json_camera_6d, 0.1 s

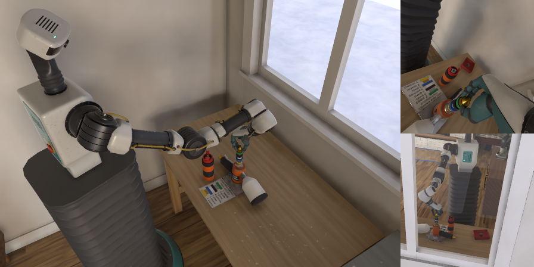R 177 65 1379, 6 75 66, -75 -41 52, 18, tips 15 29 124, 24 61 126, 6 62 125, -10 40 64, -21 39 58. Base. Camera 1213, -5 -75 -66
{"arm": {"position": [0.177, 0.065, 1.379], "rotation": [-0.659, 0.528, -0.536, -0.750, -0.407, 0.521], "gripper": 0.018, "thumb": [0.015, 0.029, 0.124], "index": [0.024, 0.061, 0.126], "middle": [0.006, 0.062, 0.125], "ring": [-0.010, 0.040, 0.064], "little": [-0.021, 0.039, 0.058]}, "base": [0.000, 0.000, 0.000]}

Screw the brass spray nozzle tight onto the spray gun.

{"arm": {"position": [0.177, 0.065, 1.379], "rotation": [-0.849, 0.385, -0.363, -0.526, -0.543, 0.654], "gripper": 0.003, "thumb": [0.016, 0.045, 0.119], "index": [0.023, 0.052, 0.123], "middle": [0.006, 0.056, 0.122], "ring": [-0.010, 0.040, 0.061], "little": [-0.020, 0.039, 0.055]}, "base": [0.000, 0.000, 0.000]}
